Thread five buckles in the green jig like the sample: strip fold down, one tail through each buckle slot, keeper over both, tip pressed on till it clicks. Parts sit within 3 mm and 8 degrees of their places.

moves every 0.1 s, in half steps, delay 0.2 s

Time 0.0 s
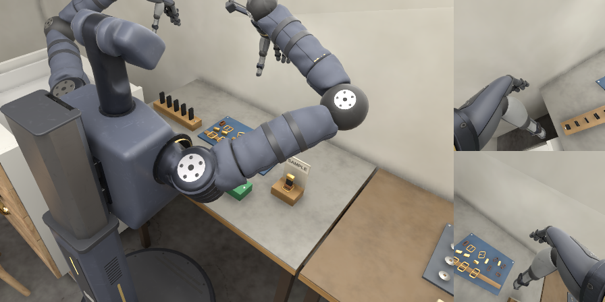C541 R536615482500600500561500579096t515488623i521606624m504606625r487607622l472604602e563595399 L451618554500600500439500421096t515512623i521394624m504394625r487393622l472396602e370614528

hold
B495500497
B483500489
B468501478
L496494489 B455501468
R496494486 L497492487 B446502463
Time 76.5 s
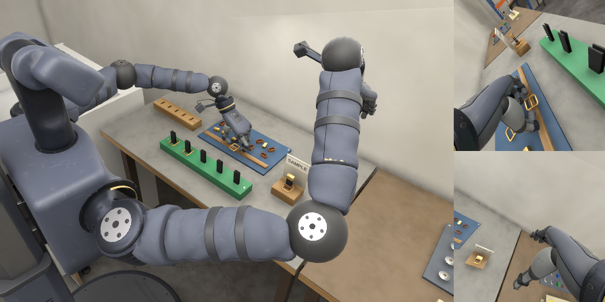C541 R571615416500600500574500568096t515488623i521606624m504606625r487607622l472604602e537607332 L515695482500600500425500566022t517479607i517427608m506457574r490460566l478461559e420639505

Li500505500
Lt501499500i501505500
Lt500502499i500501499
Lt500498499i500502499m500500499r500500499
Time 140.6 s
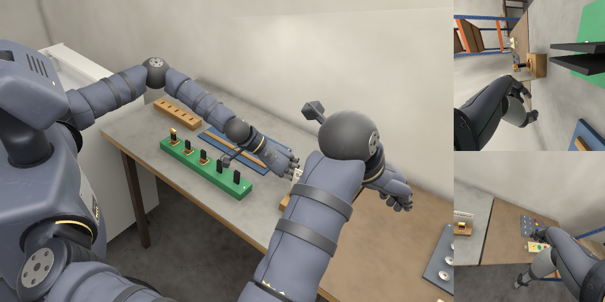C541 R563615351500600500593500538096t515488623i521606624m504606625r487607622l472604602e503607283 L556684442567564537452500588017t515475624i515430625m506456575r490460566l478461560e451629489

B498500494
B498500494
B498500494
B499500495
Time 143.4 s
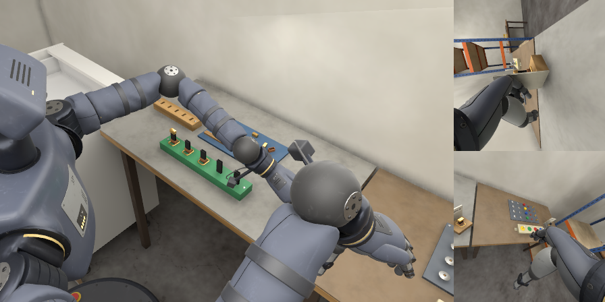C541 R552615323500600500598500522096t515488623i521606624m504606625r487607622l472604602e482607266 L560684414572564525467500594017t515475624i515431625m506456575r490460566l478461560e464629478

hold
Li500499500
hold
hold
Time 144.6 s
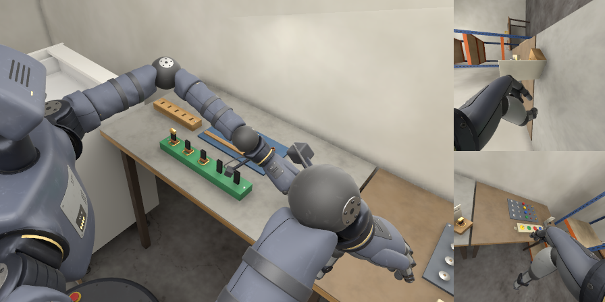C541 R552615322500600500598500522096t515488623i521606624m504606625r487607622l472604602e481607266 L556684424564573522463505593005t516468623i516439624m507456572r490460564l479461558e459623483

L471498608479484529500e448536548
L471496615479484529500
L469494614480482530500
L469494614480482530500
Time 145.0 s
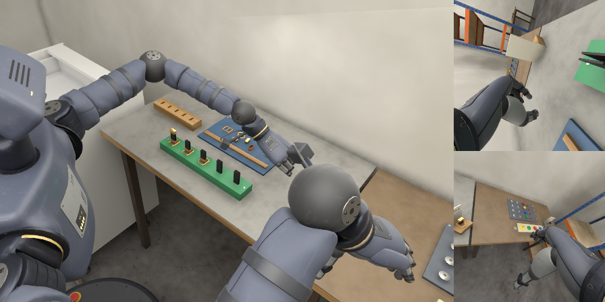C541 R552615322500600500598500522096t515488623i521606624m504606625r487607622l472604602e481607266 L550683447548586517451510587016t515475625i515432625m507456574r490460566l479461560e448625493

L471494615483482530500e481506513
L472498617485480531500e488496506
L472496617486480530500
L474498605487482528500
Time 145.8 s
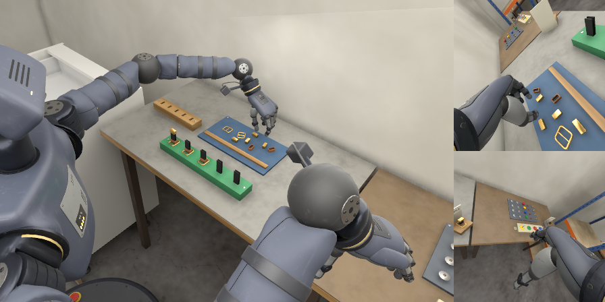C541 R552615322500600500598500522096t515488623i521606624m504606625r487607622l472604602e481607265 L537682493505600501427503569016t515475625i515432625m507456574r490460566l479461560e442630498

L498504506
hold
L500500500
hold
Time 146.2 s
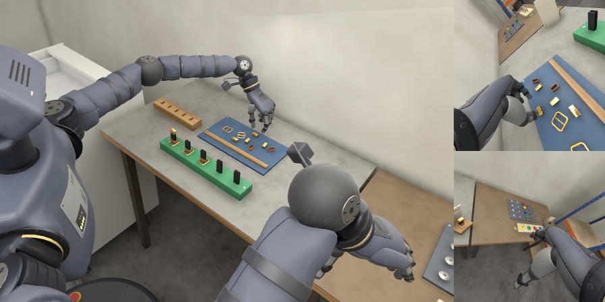C541 R552615322500600500598500522096t515488623i521606624m504606625r487607622l472604602e481607266 L535684498500600500425500566016t515475625i515432625m507456574r490460566l479461560e444631497

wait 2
L496506505
L492516509500498500500
L490530512500496500500
Re502500501 L491540508e493510505
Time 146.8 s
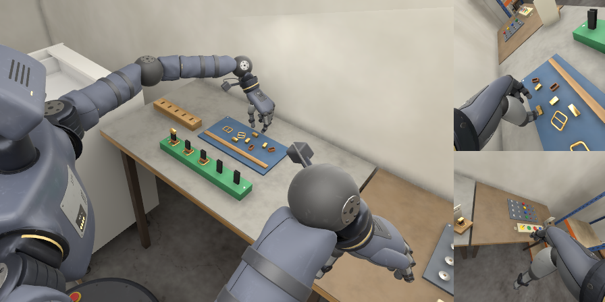C541 R552615322500600500598500522096t515488623i521606624m504606625r487607622l472604602e481607266 L535685499500600500425500566016t515475625i515432625m507456574r490460566l479461560e443631497

L495534503500498500500
L499522502
L500510500
hold
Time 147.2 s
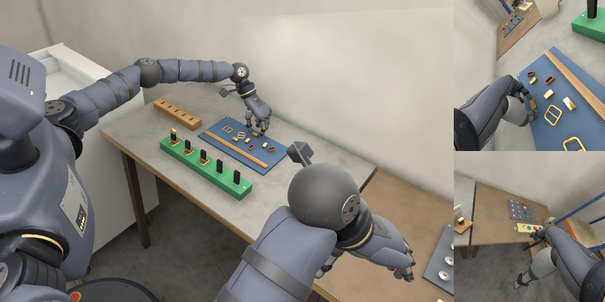C541 R552615322500600500598500522096t515488623i521606624m504606625r487607622l472604602e481608266 L533692500500600500424500565016t515475625i515432625m507456574r490460566l479461560e442633498

hold
Lt500494500i500504500
Lt500493500i500505500
Lt500493500i500505500
Lt500494500i500505500
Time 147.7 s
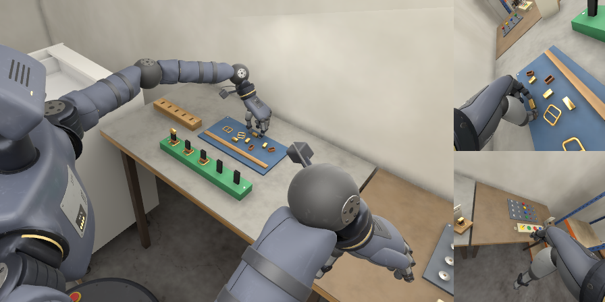C541 R552615322500600500598500522096t515488623i521606624m504606625r487607622l472604602e481608266 L533693500500600500424500565013t515473625i515433626m507456574r490460566l479461560e442634498

Lt500495499i500505499
Lt501489496i502511496m500500497r500500497l500500498
Lt502483494i503517494
Li503517494m500500497r500500497l501500497
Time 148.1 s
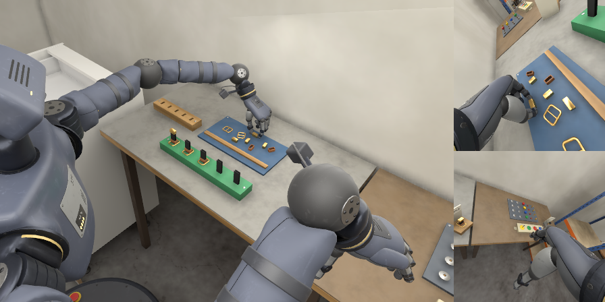C541 R552615322500600500598500522096t515488623i521606624m504606625r487607622l472604602e481608266 L533692500500600500424500565008t515470625i515436626m507456574r490460566l479461560e442634498

L500498500t501482494m500500497r500500497
L500484500m500500497r500500497l501499498
L498464499m500500497r500500497l501500498
L489434494m500500497r500500497l500500498
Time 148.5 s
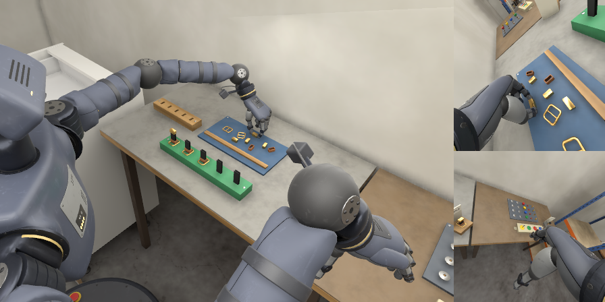C541 R552615322500600500598500522096t515488623i521606624m504606625r487607622l472604602e481608266 L533692500500600500424500565007t515469624i516437625m507456570r490460562l479461556e442634498

L474414487
L445418473t502483495m500500497r500499497l500500498e429456533
L416438458
L395462448m500500497l500499498
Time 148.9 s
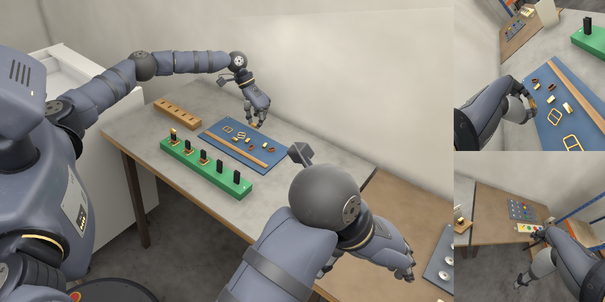C541 R552615322500600500598500522096t515488623i521606624m504606625r487607622l472604602e481608266 L530678498500600500424500565007t515469624i516436625m507456567r490460559l479460554e438629500

L388480445499502502500
L387488442m500499498r500499499
L387488442
L387488442r499499499l500499499
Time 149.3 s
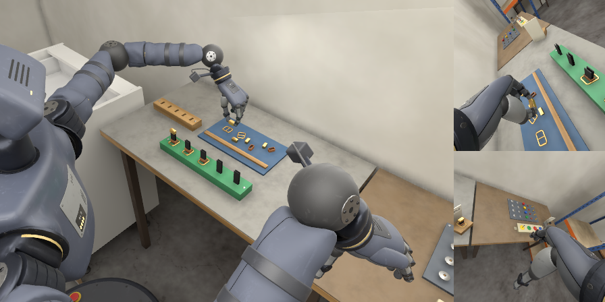C541 R552615322500600500598500522096t515488623i521606624m504606625r487607622l472604602e481607266 L508671487500600501424500565007t515469624i516437625m507456564r490459557l478459552e416625508

L389492443
L401498451
L418504459
L447512473
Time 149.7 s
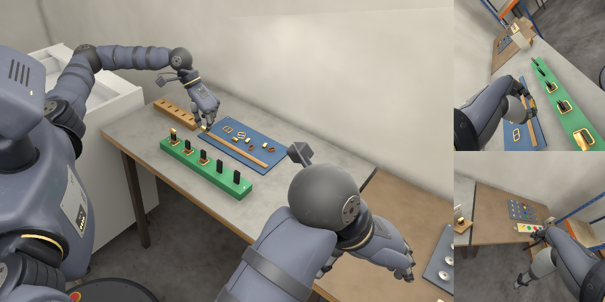C541 R552615322500600500598500522096t515488623i521606624m504606625r487607622l472604602e481607266 L485669475500600501424500565007t515469624i516437625m507455563r490458556l478458551e394629510

L473516486
L491512495
hold
hold
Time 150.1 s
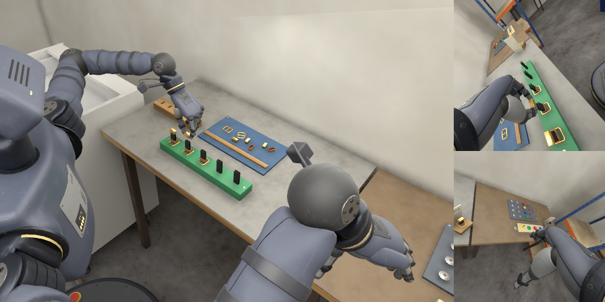C541 R552615322500600500598500522096t515488623i521606624m504606625r487607622l472604602e481607266 L475671470500600500424500565007t515469624i516437625m507455563r490458556l478458551e383633509

hold
Lt503483494r500499500
L500500500
hold
hold
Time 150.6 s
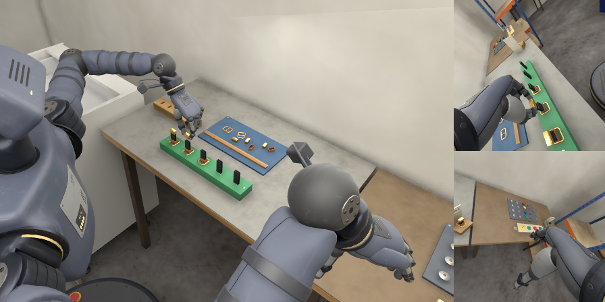C541 R552615322500600500598500522096t515488623i521606624m504606625r487607622l472604602e481607266 L475671470500600500424500565007t515469624i516437625m507455563r490458556l478458551e383633509

L500512500500498500500
L500522500498494499500
L500520500498494499500
L500514500
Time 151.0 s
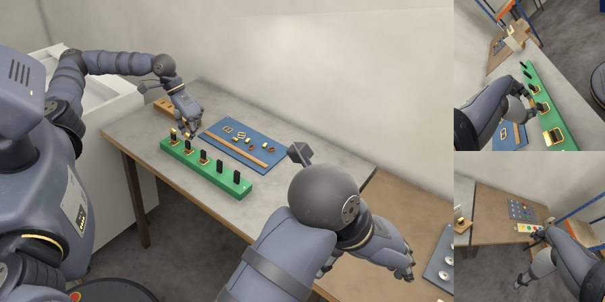C541 R552615322500600500598500522096t515488623i521606624m504606625r487607622l472604602e481607266 L475672470500600500424500565007t516469624i516437625m507455563r490457556l478458551e383633509

L500510500
L500508500
L500506500
L500506500
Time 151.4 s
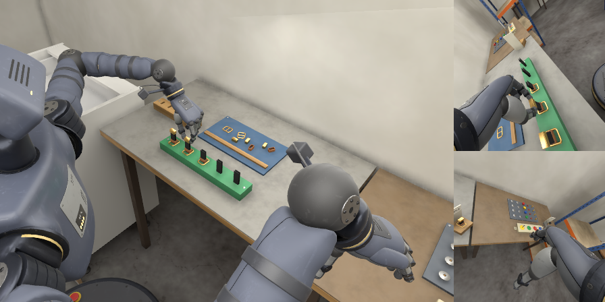C541 R552615322500600500598500522096t515488623i521606624m504606625r487607622l472604602e481607266 L475676470500600499422500563007t516469624i516437625m507455563r490457556l478458551e382633509

L500506500
hold
hold
Lt501491498i501509498
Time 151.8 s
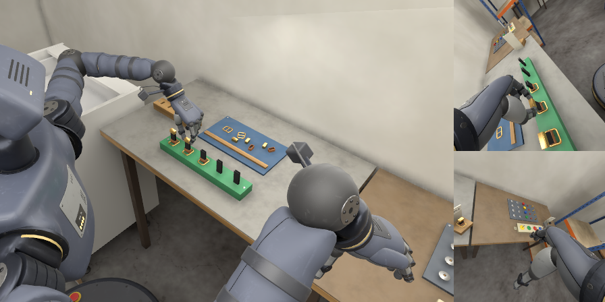C541 R552615322500600500598500522096t515488623i521606624m504606625r487607622l472604602e481607266 L475676470500600500422501563007t516469624i516437625m507455563r490457556l478458551e382633509

Lt500499500i500500501
Lt500501500i500498500
Lt500503500i500498500
Lt500503500i500498499
hold
Lt500502500m500501502r500501502l500501501
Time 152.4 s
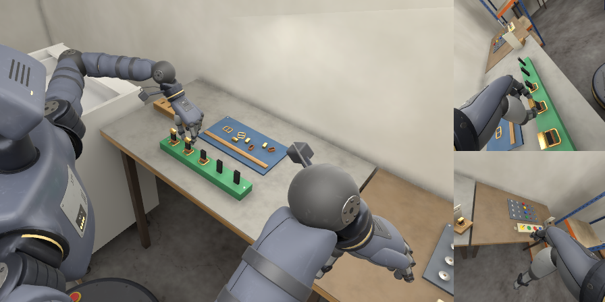C541 R552615322500600500598500522096t515488623i521606624m504606625r487607622l472604602e481608265 L475677470500600499422500563011t516471624i516434626m507455563r490457556l478458551e382633509

Lt500502500m500501506l501502503
L500492500m500500507r500502506l501502506
L500480500i499499500m500500506r500501504l500500504
L500472500t499501500m499500506l500500502
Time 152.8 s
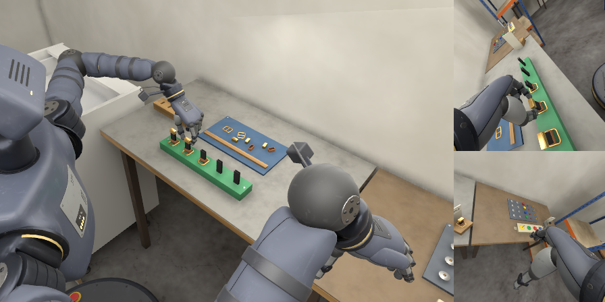C541 R552615322500600500598500522096t515488623i521606624m504606625r487607622l472604602e481607266 L475677470500600499422500563014t516474624i516433625m507456567r490458558l478460553e382633509

L498472499m499501504r500500502l500500502
L500478500m500500502
Lm500500501r500500502
L500498500r500500502l501500502
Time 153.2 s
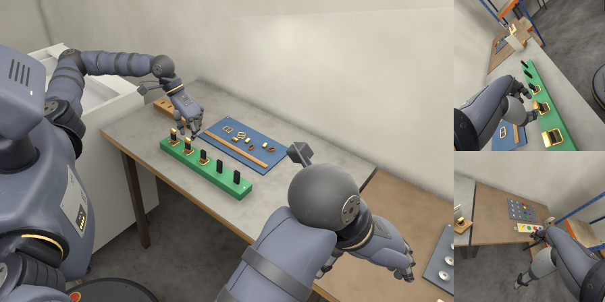C541 R552615322500600500598500522096t515488623i521606624m504606625r487607622l472604602e481607266 L475671470500600500422501563015t515475624i515431625m506457573r490459562l478460557e382633509

Lr500500502
Lr500500502
Lt500501501i500498501m500500502
Lt500509502i501489502m500499510r500501505l500501501
Lt500522502i501478502m498486535r499499525l502503513
Lt500531499i504470499m497456547r497474550l499491538
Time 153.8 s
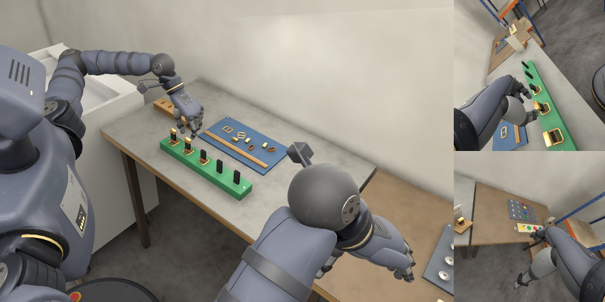C541 R552615322500600500598500522096t515488623i521606624m504606625r487607622l472604602e481607266 L475671470500600499422500563016t515475624i515431625m506457574r490459566l479461559e382633509

Lt500528497i506474497m498443538r495441549l495459547
Li505485497m500457516r499441529l492433527
Lm501477502r500464506l495449506
Lm500489499r502484498l499475494
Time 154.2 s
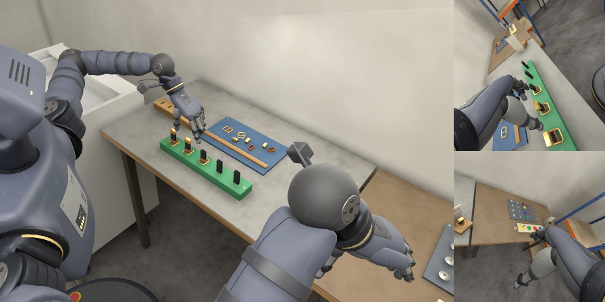C541 R552615322500600500598500522096t515488623i521606624m504606625r487607622l472604602e481607266 L475671470500600499422500563080t515505625i519400626m503419623r487436616l478452599e382633509

Lm500493500r500491499l499492496
hold
Ll499495497
L503498497
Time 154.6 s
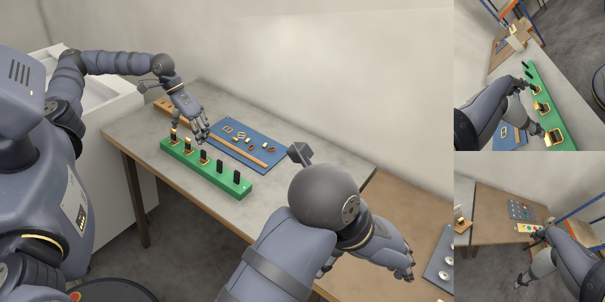C541 R552615322500600500598500522096t515488623i521606624m504606625r487607622l472604602e481607266 L475671470500600499422500563096t515512623i521394624m504395625r488396622l473401605e382633509

L513494487503496500500
L528490471503490500500
L552484449504482498500
L570478430504476498500
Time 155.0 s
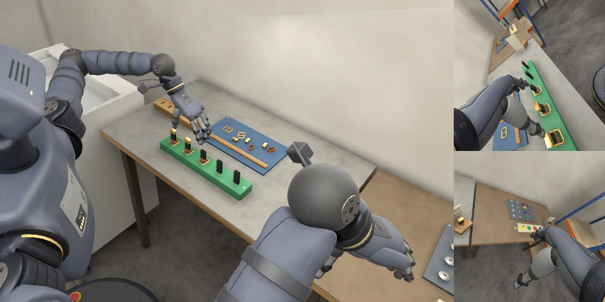C541 R552615322500600500598500522096t515488623i521606624m504606625r487607622l472604602e481607266 L476670469500600500421500562096t515512623i521394624m504393625r487393622l472399604e384632509

L582474418505472497500
L586472413505470497500
L586470413505470497500e634452475
L586472413505470497500e632444461
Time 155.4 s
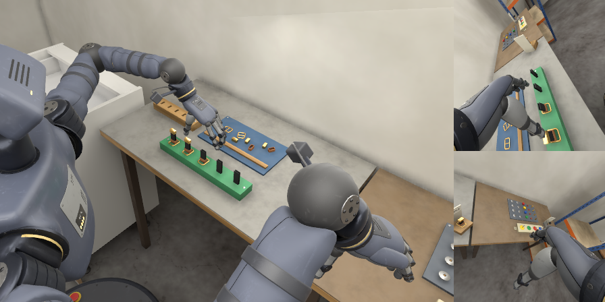C541 R552615322500600500598500522096t515488623i521606624m504606625r487607622l472604602e481607266 L489666456501600503413499549096t515512623i521394624m504393625r487393622l473399604e402627510

L586476413505470497500
L587480411505470497500
L589486413504472495500
L587492411504472495500e613468409
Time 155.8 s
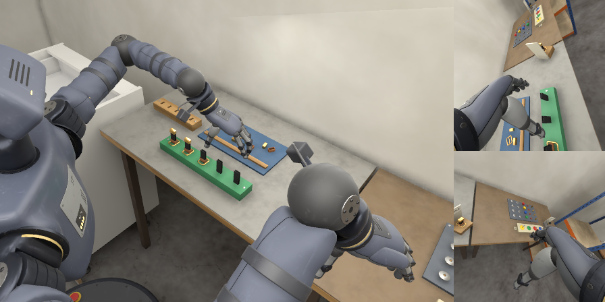C541 R552615322500600500598500522096t515488623i521606624m504606625r487607622l472604602e481607266 L508660438501600508404499528096t515512623i521394624m504393625r487393622l473399604e431616502

L587500411505474497500e604470397
L590502411505474497500
L590506411505476497500
L589506413504476495500
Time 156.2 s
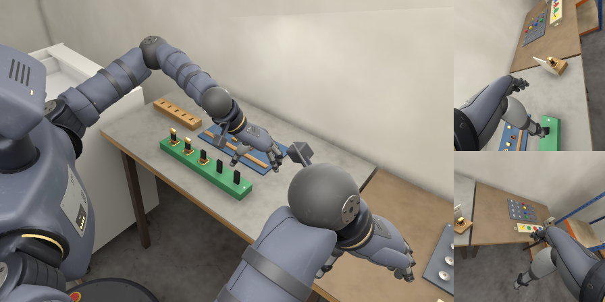C541 R552615322500600500598500522096t515488623i521606624m504606625r487607622l472604602e481607266 L527658419501599512400500508096t515512623i521394624m504393625r487393622l473399604e455609483

L588506414504476495500
L588506414505476497500e555508356
L585508417505476497500e544522350
L575520427508478496500e532546356
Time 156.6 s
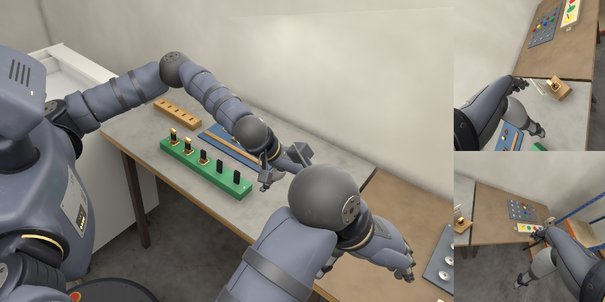C541 R552615322500600500598500522096t515488623i521606624m504606625r487607622l472604602e481607266 L546659400501599515401503490096t515512623i521394624m504393625r487393622l473399604e472610456

L552548452514484499500e523572382
L529572477520490504500e511580411
L510586498522496505500e508574439
L501582506522498505500e499566463
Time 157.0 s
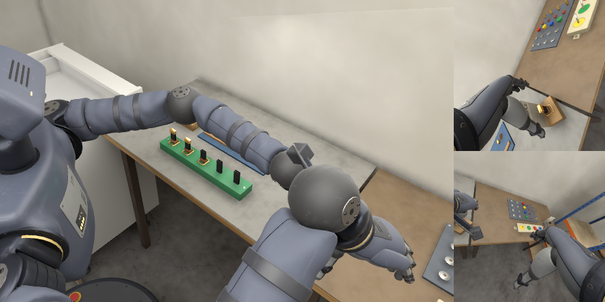C541 R552615322500600500598500522096t515488623i521606624m504606625r487607622l472604602e481607265 L561664385499598522403505475096t515512623i521394624m504393625r487393622l473399604e480618426

L497560507516500503500
L497536503510500500500
hold
L500504503502500501500
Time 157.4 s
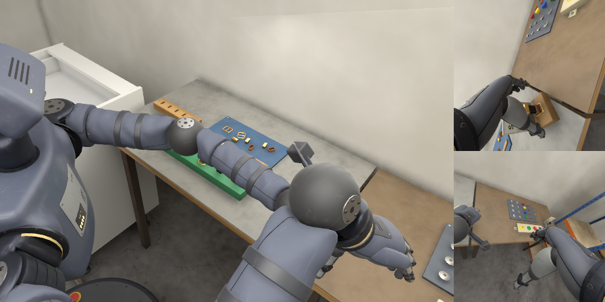C541 R552615322500600500598500522096t515488623i521606624m504606625r487607622l472604602e481607265 L562680386495593536404505474096t515512623i521394624m504393625r487393622l473399604e480632417

hold
L500500500500500500500
L498498499
hold
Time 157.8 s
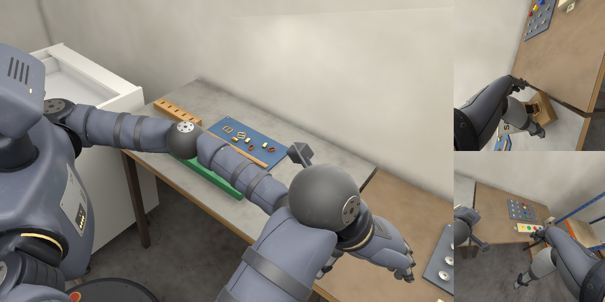C541 R552615322500600500598500522096t515488623i521606624m504606625r487607622l472604602e481607265 L562682386495592538404505474096t515512623i521394624m504393625r487393622l473399604e480633416

hold
hold
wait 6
L500506503
L499516507
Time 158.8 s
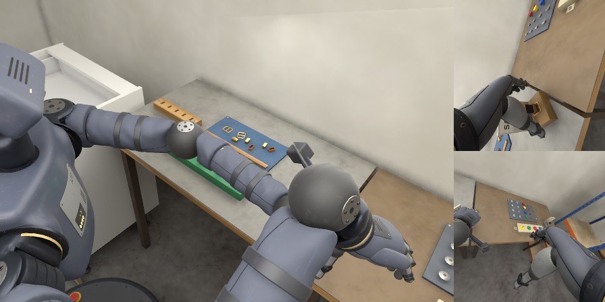C541 R552615322500600500598500522096t515488623i521606624m504606625r487607622l472604602e481607265 L562682386495592538404505474096t515512623i521394624m504393625r487393622l473399604e480633416

L498530512
L497540516e502532517
L496540517
L497536516
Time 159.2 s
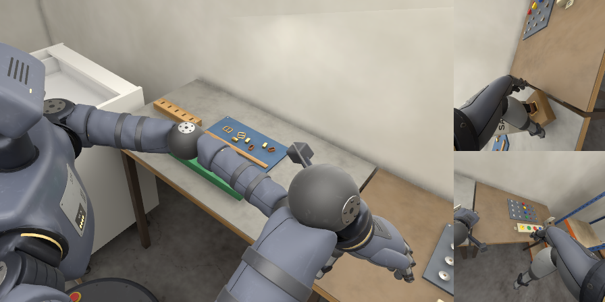C541 R552615322500600500598500522096t515488623i521606624m504606625r487607622l472604602e481607265 L562686388495592538404506474096t515512623i521394624m504393625r487393622l473399604e480635417

L498524512
L498516506
hold
hold
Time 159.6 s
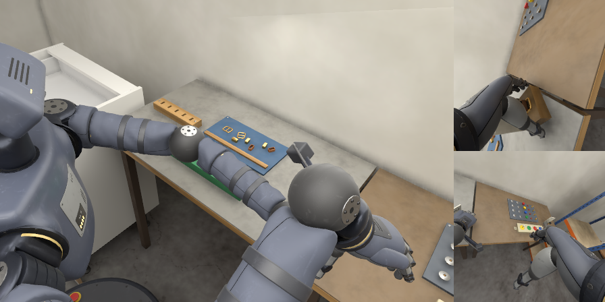C541 R552615322500600500598500522096t515488623i521606624m504606625r487607622l472604602e481607265 L561693390495592538404505474096t515512623i521394624m504393625r487393622l473399604e480640420

L500500500
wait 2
Lt500492501i500508501m500504500r500504500l500505502
Lt500484501i500516501m500512500r500512500l500511505
Lt500485501i500515501l500505503
Lt500493500i500505500m500512500r500511500l499505502
